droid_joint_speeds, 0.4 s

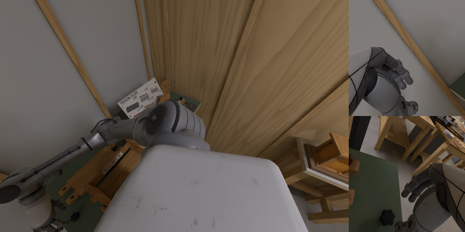R joints 48 28 -55 86 91 -81 -77, 553 -44 917, 0 2 -100, -66 75 1, 46, tips 14 20 134, 26 82 136, 7 82 136, -11 44 71. L joints 44 48 -40 118 38 -55 35, 693 120 1202, 33 -23 -91, -75 52 -41, 32, tips 15 -27 134, 25 -75 135, 7 -74 135, -11 -75 131. Torso joints 890. Base. Head -81 46. Camera 70 -77 1590, 10 -69 -72, -99 -16 1

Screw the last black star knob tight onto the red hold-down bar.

[0.01, -0.08, -0.04, -0.14, -0.01, -0.02, -0.11, 0.55, 0.000, 0.000, 0.000, 0.000, 0.000, 0.000, 0.000, 0.000, 0.000, 0.000, 0.000, 0.000, 0.00, 0.00, 0.00, 0.00, 0.00, 0.01, 0.00, 0.70, 0.000, 0.000, 0.000, 0.000, 0.000, 0.000, 0.000, 0.000, 0.000, 0.000, 0.000, 0.000, 0.000, 0.000, 0.000, 0.000, 0.00, 0.00]
